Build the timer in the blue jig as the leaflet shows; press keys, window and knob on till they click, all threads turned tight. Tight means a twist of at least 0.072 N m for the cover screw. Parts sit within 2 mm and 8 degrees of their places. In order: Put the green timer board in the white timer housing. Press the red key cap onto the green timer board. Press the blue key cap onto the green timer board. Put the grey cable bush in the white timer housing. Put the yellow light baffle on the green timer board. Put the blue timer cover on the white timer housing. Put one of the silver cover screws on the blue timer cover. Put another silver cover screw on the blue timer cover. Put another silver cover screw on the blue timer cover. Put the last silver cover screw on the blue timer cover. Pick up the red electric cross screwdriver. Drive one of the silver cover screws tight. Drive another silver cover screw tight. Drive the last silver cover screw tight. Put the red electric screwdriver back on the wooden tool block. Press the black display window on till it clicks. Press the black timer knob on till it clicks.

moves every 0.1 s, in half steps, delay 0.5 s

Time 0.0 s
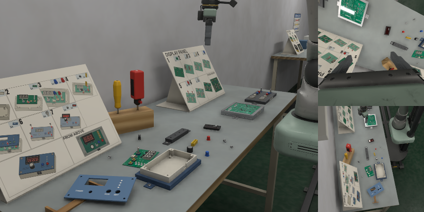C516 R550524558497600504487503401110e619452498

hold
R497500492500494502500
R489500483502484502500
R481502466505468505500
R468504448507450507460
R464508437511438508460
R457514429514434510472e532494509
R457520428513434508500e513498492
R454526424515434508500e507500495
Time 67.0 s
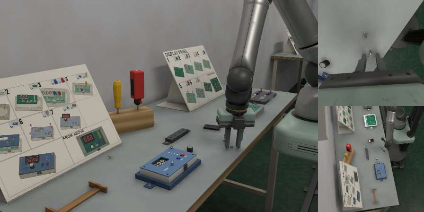C516 R561602480500599514600500503026e590465504

hold
hold
hold
R500498500
R498490500
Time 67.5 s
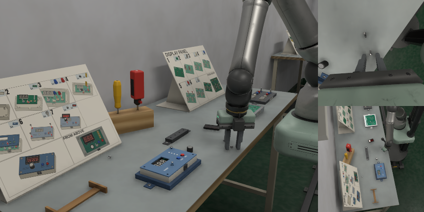C516 R561603480500599514600500503026e590465504

R491482493494502501500
R478474485486502502500
R462472475480502501500
R448474465472502500500e490508558
R437478459466502501500e478518570
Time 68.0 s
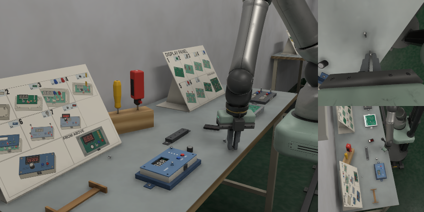C516 R561603480500599514600500504008e590465504

R433478455462502502500
R432478453462502502500
R430480454462502504500
R429482454462504502500
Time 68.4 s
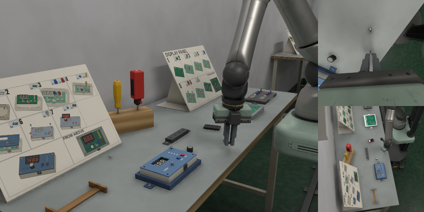C516 R558598478499600507600501503008e592463509

R429484454462504502500e454566573
R429486454464502501500e452576570
R430486452464502501500
R430488452462502502500
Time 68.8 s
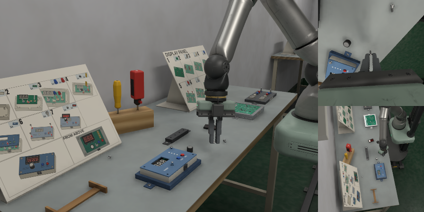C516 R542592467498598478600502501008e586469524

R430492454462502502500
R430494454464504499500
R432496453464502499500
R434498453462502502500e459626524
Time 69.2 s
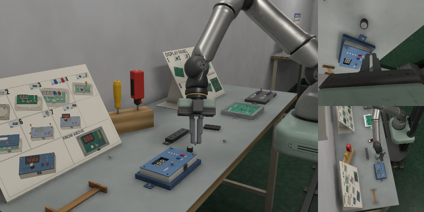C516 R526589457497588452600503498008e576483539

R435502455462502502500e464630513
R439506458465502499500e469622498
R450512463471502498500e476612489
R464518475478502501500e486586490
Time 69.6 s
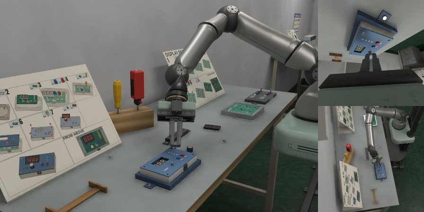C516 R511586447495571430600502495008e566503549

R482518487488502502500e495550495
R493512495e495524495
R498504498498500500500
hold
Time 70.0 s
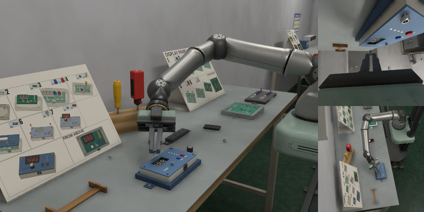C516 R496586437495549413600501494008e558530551

hold
hold
hold
R500502500498500498500
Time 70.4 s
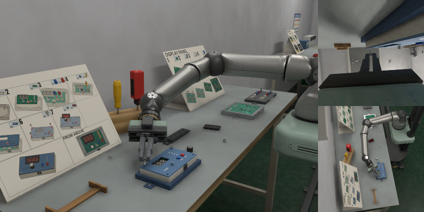C516 R491590433494540408600500493008e556543549

R500502500496500499500
R500504500496500501500
R500506500
R500506500
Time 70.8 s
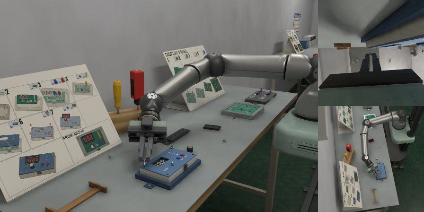C516 R491590433494539408600500493008e556544550

R500506500
R500508500501500494500
R498508500502500490500
hold
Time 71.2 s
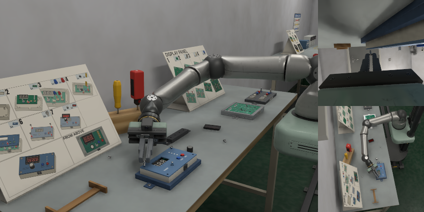C516 R491590433494537407600500493008e556546550

R500502500
hold
hold
R500498500500500500510
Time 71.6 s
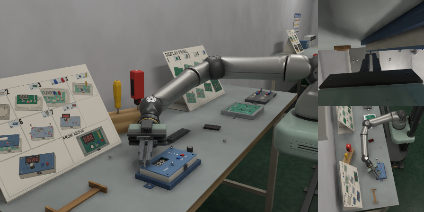C516 R491592433495537407600497493008e556547549

R500498500500500500507
hold
hold
hold
R500492500
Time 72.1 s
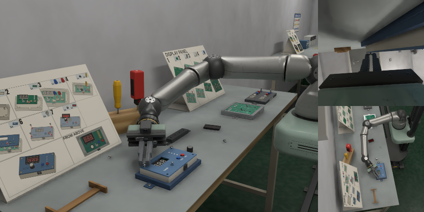C516 R491592433495538408600495493008e556546549

R500482500
R500472500
R500468500
R500470500
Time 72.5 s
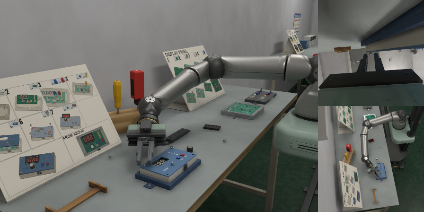C516 R491592433495538408600495493018e556546549

R500478500
R500488500
hold
hold
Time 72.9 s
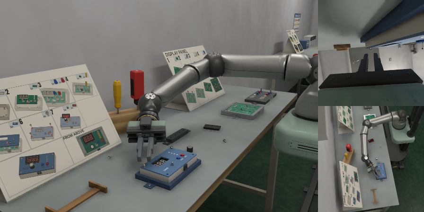C516 R491589433495538408600495493015e556544549

hold
B500504500
B500516500
B499529500
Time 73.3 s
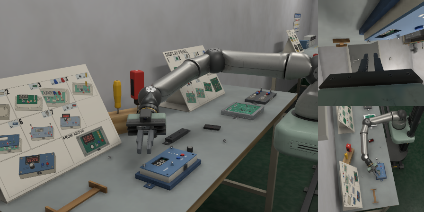C516 R491584433495538408600495493015e556540549

B499534500
B500525500
B500510500
hold
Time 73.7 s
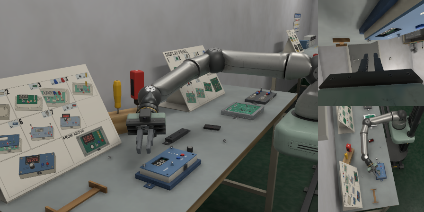C516 R490583432495538408600495493015e556540549

hold
hold
hold
hold
